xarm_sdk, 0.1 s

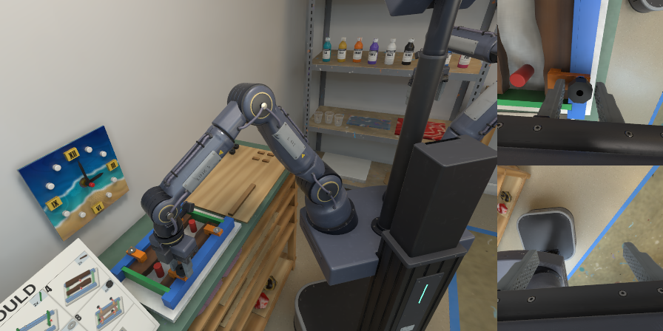R 312 -317 1136, 0 0 -100, 0 -100 0, 110. L -76 632 951, -1 0 -100, -62 -78 1, 39. Base. Camera -591 507 1591, 82 -12 -56, -20 -98 -7
right.set_servo_cartesian([311.7, -316.7, 1135.8, 180.0, 0.1, 0.0])
right.set_gripper_position(850)
left.set_servo_cartesian([-76.5, 631.9, 951.4, 179.7, 0.1, -38.6])
left.set_gripper_position(298)
base.move(0.0, 0.0, 0.0)

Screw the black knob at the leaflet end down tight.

right.set_servo_cartesian([311.6, -316.6, 1135.9, 180.0, 0.0, 0.0])
left.set_servo_cartesian([-76.4, 632.5, 951.8, 179.7, 0.1, -19.6])
left.set_gripper_position(337)
